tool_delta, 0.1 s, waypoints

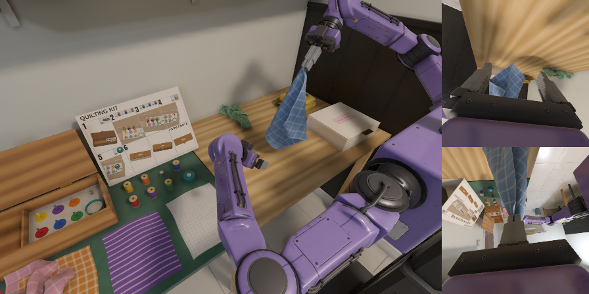R 280 291 721, -50 71 -50, 70 0 -71, 2. L 101 551 549, 47 70 54, -75 0 66, 94. Base. Camera 717, -1 67 74, 100 2 0

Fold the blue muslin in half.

R509508490485504482501 L482514520519484510500 B500500500
